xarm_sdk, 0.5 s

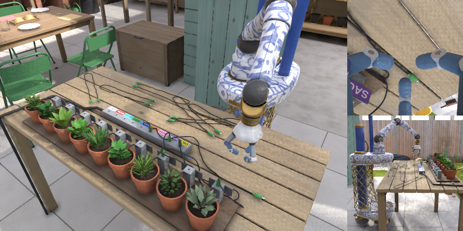R 527 218 97, 0 1 -100, -30 95 1, 32, tips 0 -24 133, 21 12 133, -21 12 133. Base. Camera 1185 421 736, -64 -49 -58, -60 80 -1
arm.set_servo_cartesian([527.0, 217.8, 96.8, 179.7, 0.2, -162.3])
arm.set_gripper_position(190)
arm.move_thumb(0.0, -24.2, 132.5)
arm.move_index(20.5, 11.7, 132.9)
arm.move_middle(-20.9, 11.8, 132.6)
base.move(0.0, 0.0, 0.0)

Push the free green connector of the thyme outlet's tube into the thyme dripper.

arm.set_servo_cartesian([571.3, 263.5, 41.1, 179.7, 0.5, -152.5])
arm.move_thumb(0.0, -24.7, 133.3)
arm.move_index(20.4, 11.6, 133.0)
arm.move_middle(-20.9, 11.7, 132.7)
base.move(-0.1, 0.1, 0.0)
